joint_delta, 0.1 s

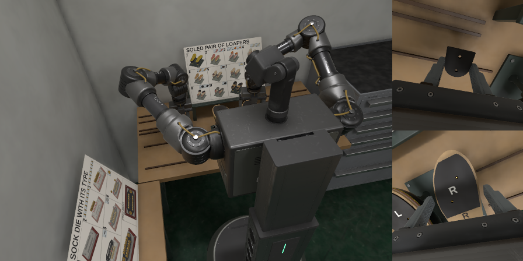R joints 116 8 -110 119 -70 6 30, 459 -79 173, 18 -4 -98, -21 -98 0, 96. L joints 107 34 -118 103 -69 9 -23, 525 268 103, 0 0 -100, -2 -100 0, 48. Torso joints 660. Base. Camera -546 327 1057, 71 -8 -70, -19 -98 -7

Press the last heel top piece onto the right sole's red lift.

R519555505536496516474468 L530482537593476514609491 B500500500
